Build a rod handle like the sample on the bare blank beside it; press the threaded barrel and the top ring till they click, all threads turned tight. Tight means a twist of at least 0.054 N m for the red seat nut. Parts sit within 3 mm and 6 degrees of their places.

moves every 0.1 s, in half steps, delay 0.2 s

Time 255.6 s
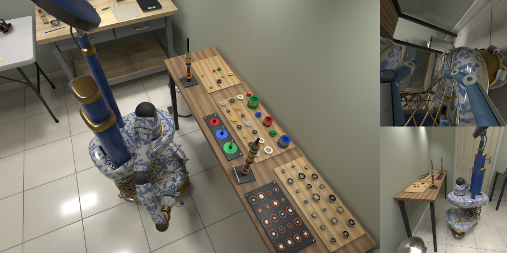C554 R473849390514520597477596484106t500440647i509505647m403557627e442771373

R472512533
R470512532e485488494
R470514532e488490496
R471514530
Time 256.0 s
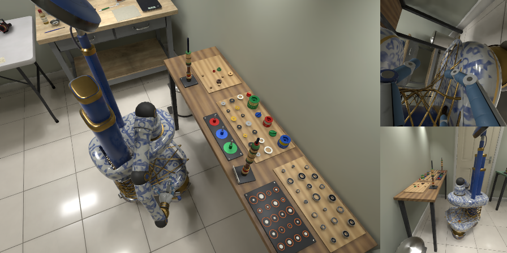C554 R467850397511517598480597486106t500440647i509505647m403557627e440771373

R472514528499502502500
R471514525
R475512523502500501500
R479510518
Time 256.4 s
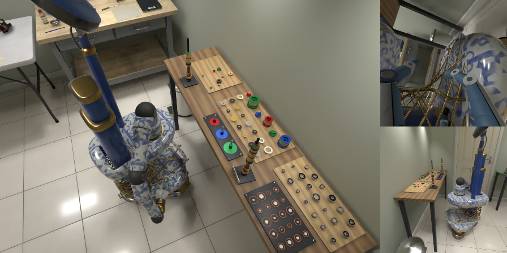C554 R461853403512517598479597486106t500440647i509505647m403557627e436770372

R486508513500500500500
R488506510
hold
hold
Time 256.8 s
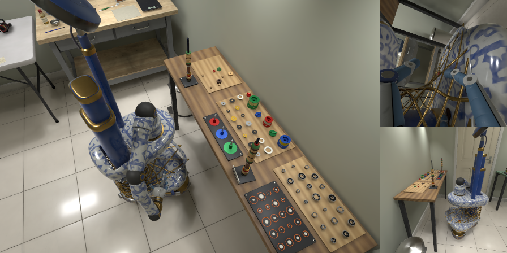C554 R457855407512516598479597486106t500440647i509505647m403557627e434771373

hold
Re511498497
Re531492492
Re549488489
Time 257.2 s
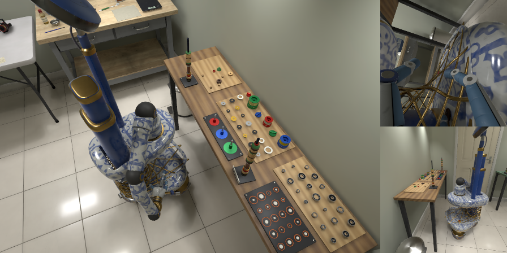C554 R457856407512516598479597486106t500440647i509505647m403557627e433771373

Re557490491
R497500501e552494496
R494500503501502498500e530498500
R492500507e504502500
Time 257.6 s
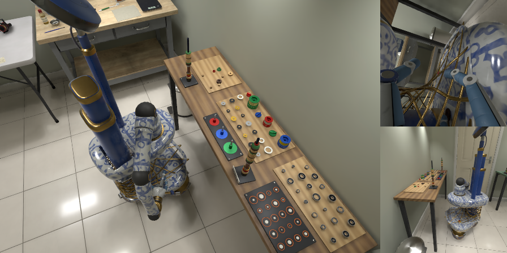C554 R457856407512516598479597486106t500440647i509505647m403557627e442769371

R487502511503502495500
R485502512502504492500
R484500514502504492500
R484500514502502492500
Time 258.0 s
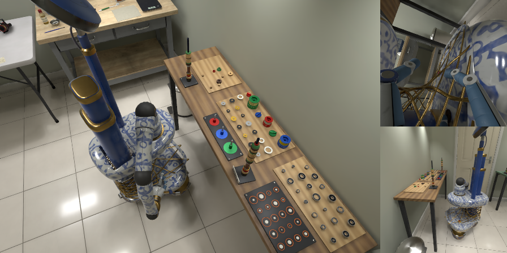C554 R455856409514515598482598488106t500440647i509505647m403557627e444769372

R484498514505496491500
R485496515507492490500
R488496514506492489500
R490500511501494489500
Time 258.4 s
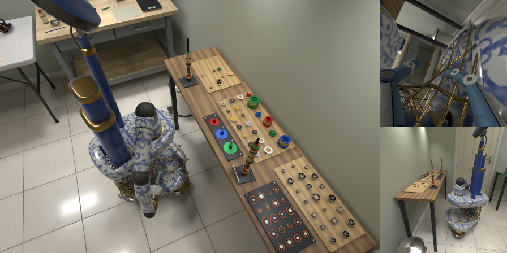C554 R451856412515511598488599490106t500440647i509505647m403557627e441770372

R493500505497498492500
R496500503497500494500
hold
hold
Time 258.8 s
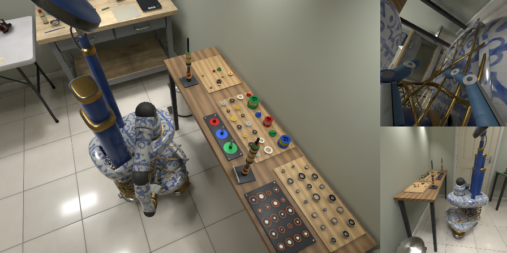C554 R449856414512510599494599491106t500440647i509505647m403557627e441771373

R504500497495502502500
R510502494492504503500
R512502490489506503500
R515500490487506502500
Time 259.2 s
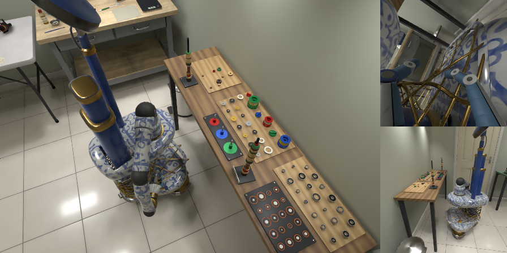C554 R450856414513513598495599488106t500440647i509505647m403557627e440770372

R515500490487504502500
R515500490486504502500
R515498492486502497500
R515496492485498494500
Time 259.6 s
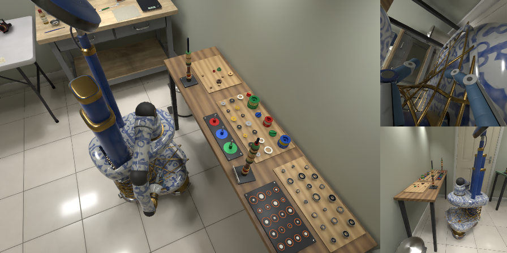C554 R452856412516520597493598481106t500440647i509505647m403556627e440765370

R514496494485496494500
R511496497488496494500
hold
R503498499m501501500
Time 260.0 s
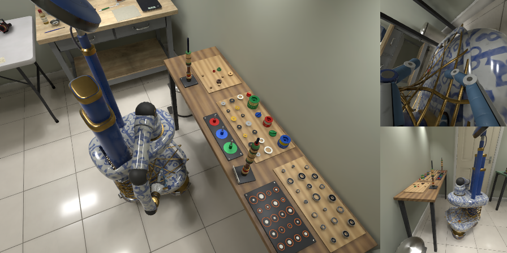C554 R456856410516530594496595470106t500440647i509505647m402556627e441758368

hold
Rm502501501
R501500498m500502500
R500496496506500501500m499502498
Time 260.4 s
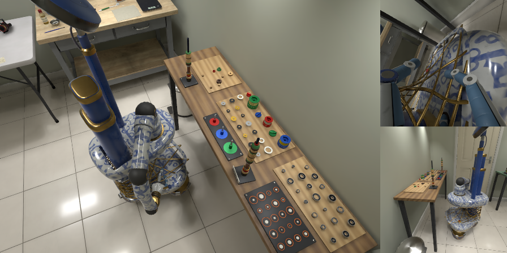C554 R456856410516532593498595468105t500440647i509505647m403556627e441756367

R499490488511500501500m498501498
R505486482512500502500m499500499
R511482479511500501500m500499500
R522478475506500501500
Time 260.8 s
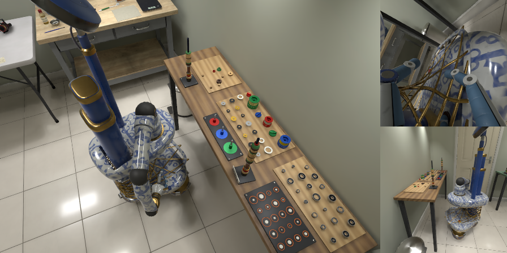C554 R456854408516528595497596472106t500440647i509505647m402557626e442757367

R528474472m500499500
R531472471
R530474468498500499500
R531480467500502500500
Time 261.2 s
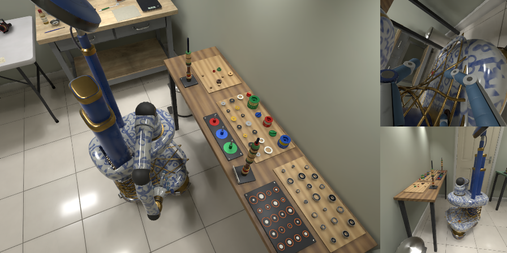C554 R461849403515525596496597476105t500440647i509505647m404556628e445757367

R531486467502506501500
R529494466503510504500
R527504462503516506500
R523518465508522511500
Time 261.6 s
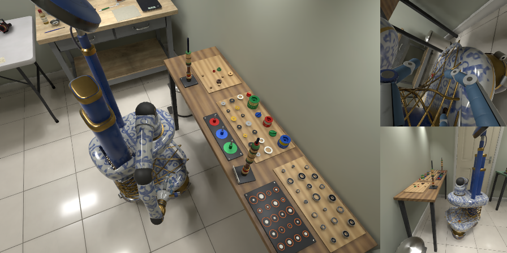C554 R468845395517525595495597476104t500440647i509505647m404555628e448755367

R518530466511526513500
R513538471510526515500
R509540473510526516500
R506538480508526520500
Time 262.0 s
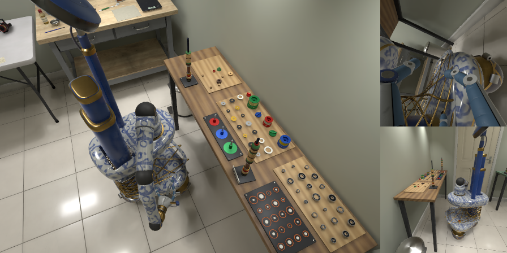C554 R472849388528521593485597482104t500440647i509505647m404555628e447765370

R501536485506524519500
R499530488503518515500
R500524491502514510500
R500512496
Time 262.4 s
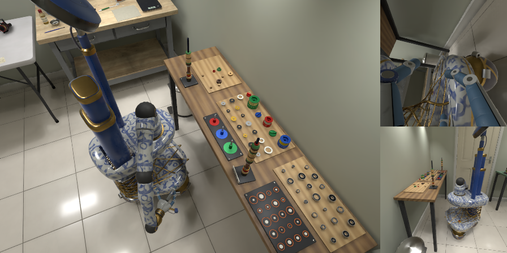C554 R474857383543521588469595493104t500440647i509505647m404555628e444778376

hold
R500500500499500502500
hold
R500500500500500500500
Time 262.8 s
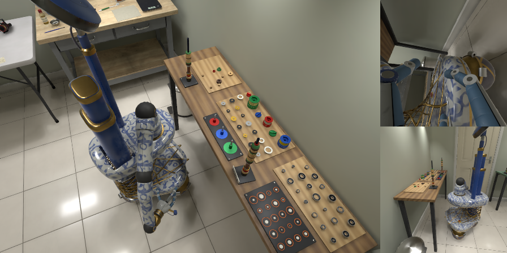C554 R474860382546522586466594495104t500440647i509505647m404555628e443782379

hold
hold
hold
R495498506499498497500
R489496512499494493500
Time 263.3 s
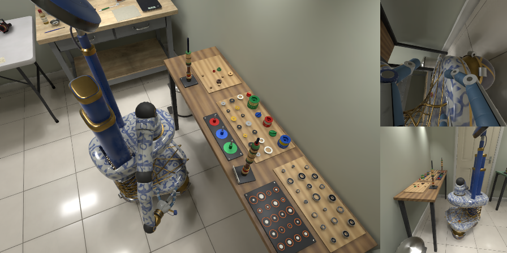C554 R474860382546522586465594495104t500440647i509505647m404555628e443782379

R484496517499492488500
R481494519500490487500
R480494521500490487500
R477494522499490488500
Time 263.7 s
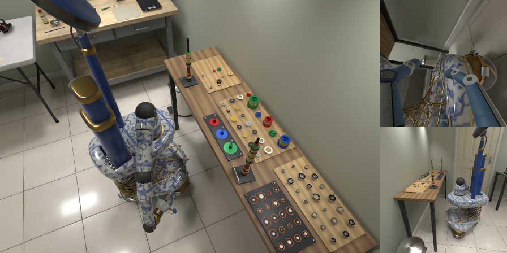C554 R472859385544520587470595493104t500440647i509505647m404555628e442781378

R475496518499494493500
R471498516
R470502514500498500500
R471502512
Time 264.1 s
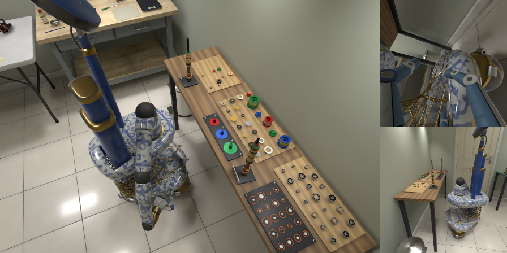C554 R467858389541517590478597491104t500440647i509505647m404555628e441779377

R473500508
R477500506
R480500503
R485500503
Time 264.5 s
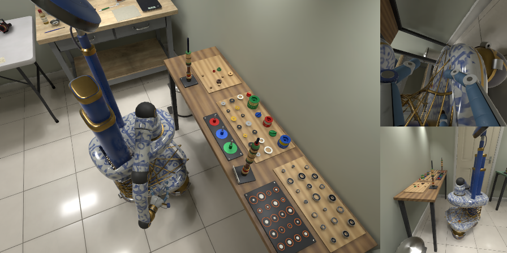C554 R462858391540517590479597491104t500440647i509505647m404555628e438777376

hold
hold
R500500500
hold
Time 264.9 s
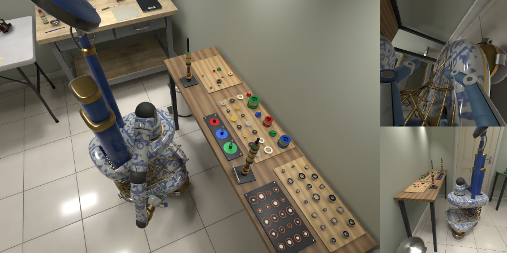C554 R458858392540517590478597491104t500440647i509505647m404555628e436777376

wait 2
Re510502498
R500500500502500501500
R498506504502500505500
R496510507502502513500
R494514511502504517500
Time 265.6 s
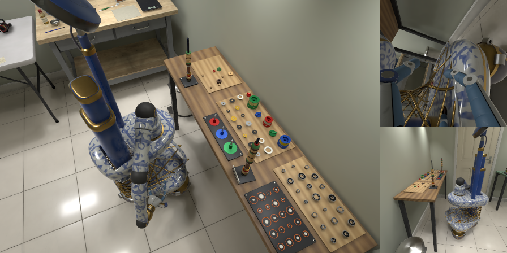C554 R458858392540517590478597492104t500440647i509505647m404555628e437778376

R493516510502506517500
R490514511502510513500
R488508510503516506500
R487504507504516502500
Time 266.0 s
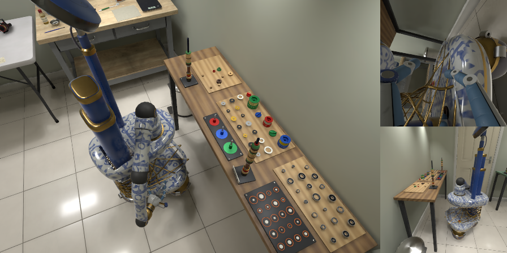C554 R457861394540519589468595494104t500440647i509505647m404555628e437778377

R489500508501512498500
R494500508500504496500
R496500507498498495500
R503500504498494495500
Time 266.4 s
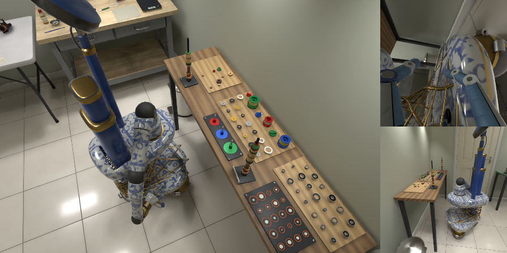C554 R454862396549518585465594500104t500440647i509505647m404555628e432778377

R508496497497494496500
R512496495497492496500
R513494493496490495500m499502498
R517494493497490494500
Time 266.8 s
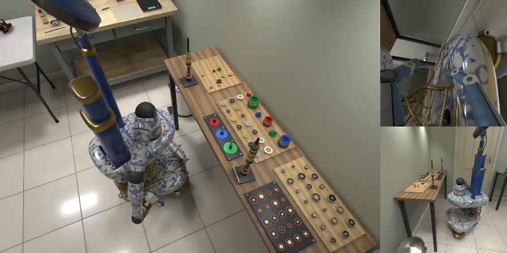C554 R455862397547518586469595498104t500440647i509505647m404555628e433778377

R520494492497492494500
R521496495498494495500m499502498
R521496495498496495500
R521496495498498495500
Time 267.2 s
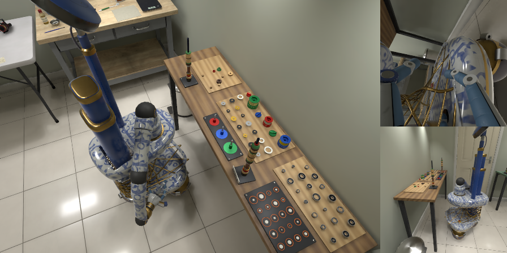C554 R457861395542518589472596494104t500440647i509505647m404555629e437777376

R523496494498498495500m500503499
R522496496498498495500
R522496496497498496500m500504499
R521498495497498496500m500504498
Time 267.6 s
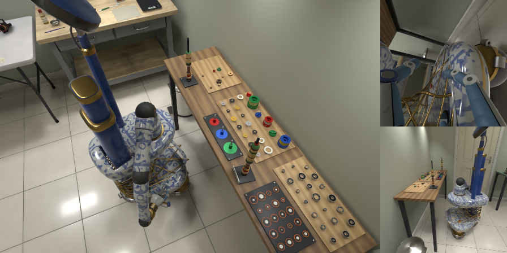C554 R462860394540518590476597492104t500440647i509505647m404555629e440777376

R522500493497500496500m499504498
R523500494497500496500m501502499
R523500494m502501501
R522500493497500496500m502501501
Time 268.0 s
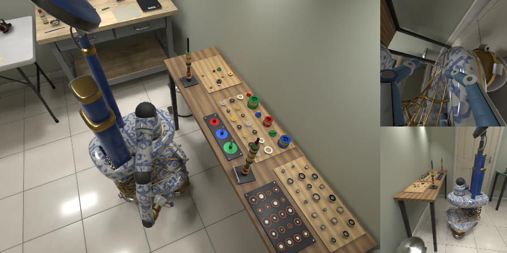C554 R467860393539518590477597490106t500440647i509505647m402557626e442777376

R520498492496500498500m502501501
R519498490496500498500
R518500487496500498500m501501500
R516500486496500498500
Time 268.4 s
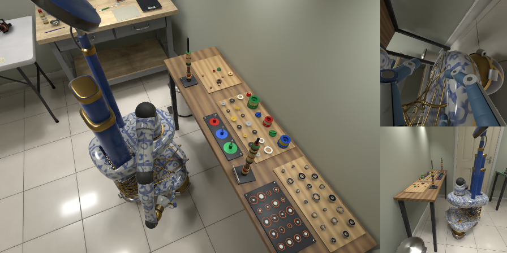C554 R472859391539520590478597488106t500440647i509505647m403556627e445776375

R516500486496502498500m499501498
R516500486496502498500
R517500484496500498500m498501498
R516498486495500497500m498502498
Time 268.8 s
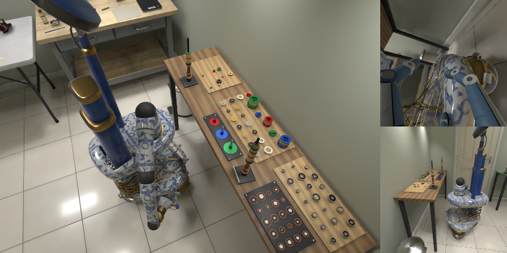C554 R475859389539522589478597486104t500440647i509505647m404555628e447777376

R515498485494500499500m499502498
R516498483m499503498
R516498483496502500500m500504498
R512498486495502497500m500504498
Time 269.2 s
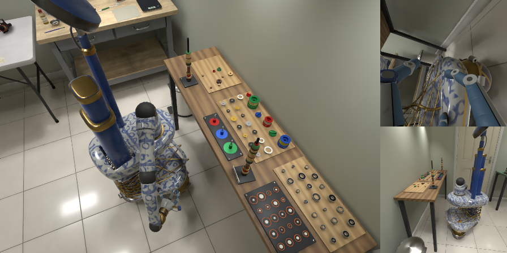C554 R478859385540524589478596483105t500440647i509505647m404555628e449777376

R511498488496500498500m500504498
R509500491496500498500m499503498
R506500492m499502498
R503500495498500499500m498501498
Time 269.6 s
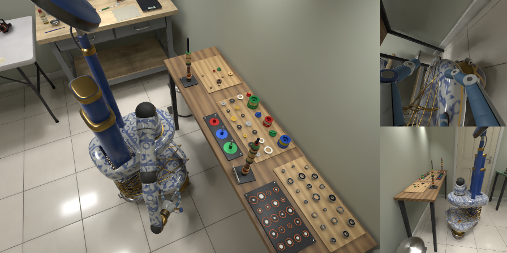C554 R481859382540527588478596481105t500440647i509505647m405556628e450777376

Rm498501498
Rm498500498
Rm498500498
hold
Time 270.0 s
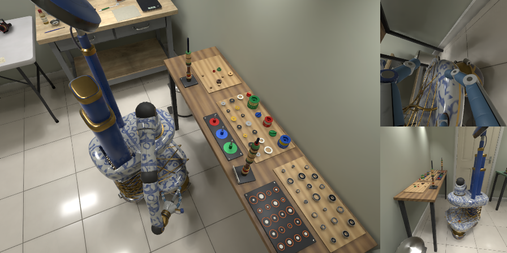C554 R482859381540528587478595480105t500440647i509505647m403556627e450778376

Rm498501498
Rm499502498
R500494500
R500484500m499503498e498484499
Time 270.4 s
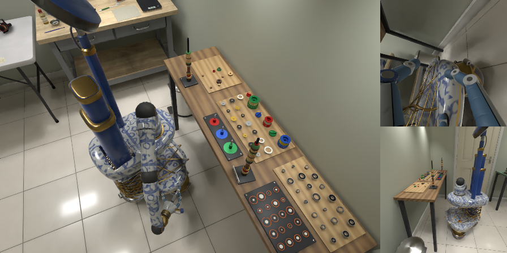C554 R482859381540528587478595479105t500440647i509505647m403555628e450778376

R500472500m499502498e498474504
R500460500m498501498e499460502
R501450503m499500499e499444493
R500448500m498500499e500440491
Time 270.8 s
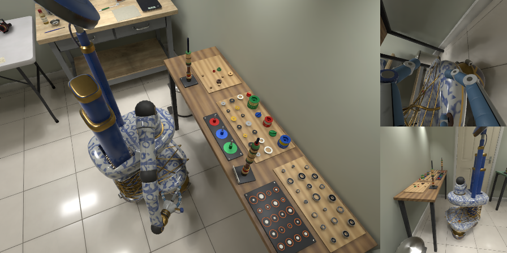C554 R482855381540528587478595479105t500440647i509505647m404557628e450774376

R500454500e500450496
R500458500e500458500
R500458500e500458500
R500460500m500500499e500462500
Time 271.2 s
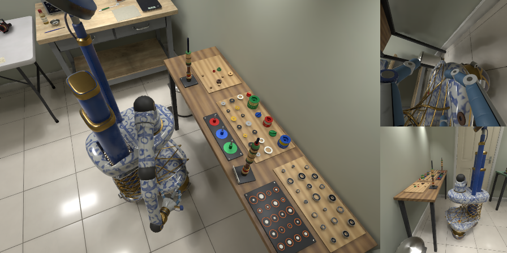C554 R482844381540528587478595479106t500440647i509505647m402557626e450763375

R500462500m499500499e499464502
R500460500m500500499e499462502
R500458500m499500500e500458500
R500458500m501500500e500458500
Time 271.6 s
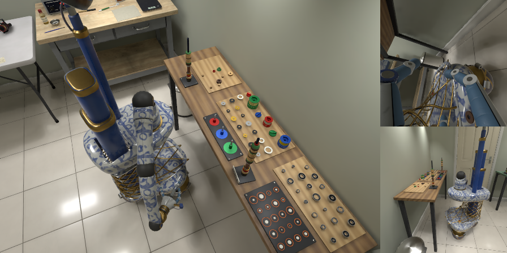C554 R482836381540528587478595479106t500440647i509505647m402556626e450754375

R499460502e500460500
R500462500m498501497e501464503
R502462501m498501497e501464503
R502458501m497501497e500458500
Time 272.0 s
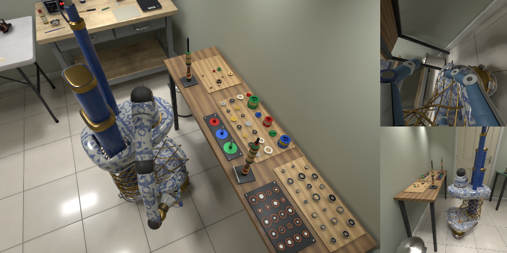C554 R482827381540528587478595479104t500440647i509505647m405555629e450745374

R500458500e500458500
R500466500e499470506
R499476502e502488514
Rm498502497e502496510
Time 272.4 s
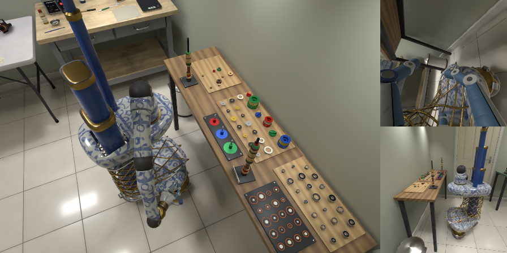C554 R482819381540528587478595479105t500440647i509505647m404555629e450737375

hold
hold
hold
Rm497501497
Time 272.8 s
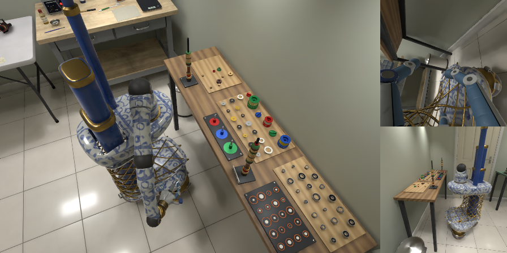C554 R482817381540528587478595479104t500440647i509505647m405555629e450735377

hold
Rt500497501i507504503m501499501
Rt500490501i526515506m509495508
Rt500484501i547527504m518490514
Rt500486500i553530497m520489513
Rt500488499i539522494m514492508
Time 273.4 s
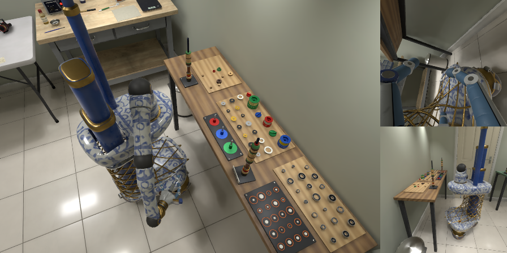C554 R482817381540528587478595479110t500436647i517510650m408553633e450735376

Ri521512494m506496502
hold
hold
R501502498495500502500t500504500i499500499m500500498
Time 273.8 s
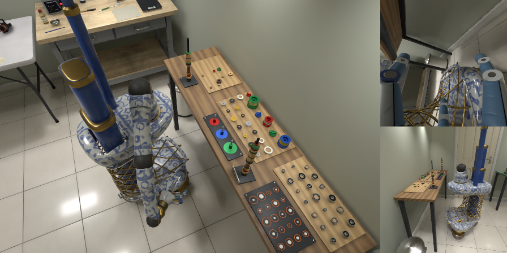C554 R482817381540528587478595479142t500419647i569539648m430540649e450735376

R501504498489498503500t500511500i493496499m506497499
R497508496481498506500t500512499i490495499m509495499
R493514496477498509500t500510499i491495499m509495499
R485522494472496510500t500507500i491495500m509495500
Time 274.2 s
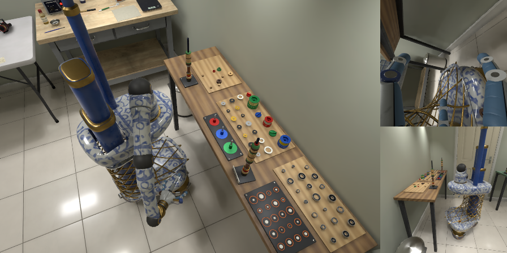C554 R482817381540530587478595477142t500421647i569540647m431540647e451732375

R479532496469496511500t500505500i490494500m510494500
R471540499467496512500t500505500i490494500m511494500
R466544500464494513500t500505500i490494500m510494500
R463546501464494513500t500507500i490494500m510494500
